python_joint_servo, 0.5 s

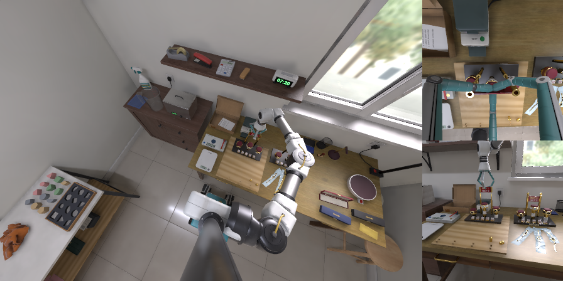R joints 80 20 -95 51 -93 78 -28, 668 -108 209, 0 -3 -100, -50 -86 2, 1, tips 0 -6 167, 6 2 167, -7 5 168. Torso joints 506. Base. Camera 35 17 1259, 39 17 -91, 38 -92 0
arm.servo_j([1.405, 0.358, -1.665, 0.898, -1.629, 1.368, -0.488])
arm.gripper.move(0.001)
arm.move_thumb(0.000, -0.006, 0.167)
arm.move_index(0.006, 0.002, 0.167)
arm.move_middle(-0.007, 0.005, 0.168)
torso.move(0.506)
base.move(0.000, 0.000, 0.000)

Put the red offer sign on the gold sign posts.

arm.servo_j([1.388, 0.351, -1.668, 0.882, -1.634, 1.352, -0.485])
arm.move_thumb(0.000, -0.001, 0.164)
arm.move_index(-0.002, -0.001, 0.163)
arm.move_middle(0.001, -0.001, 0.162)
